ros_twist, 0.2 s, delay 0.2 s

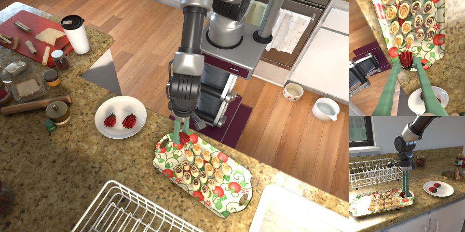R 581 63 71, 1 -1 -100, 99 -16 1, 35. Camera 960 234 826, -48 -25 -84, -48 88 1

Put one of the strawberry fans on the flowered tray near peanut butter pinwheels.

twist: {linear: {x: -0.001, y: -0.002, z: -0.003}, angular: {x: 0.00, y: 0.00, z: 0.00}}
gripper: {position: 0.035}
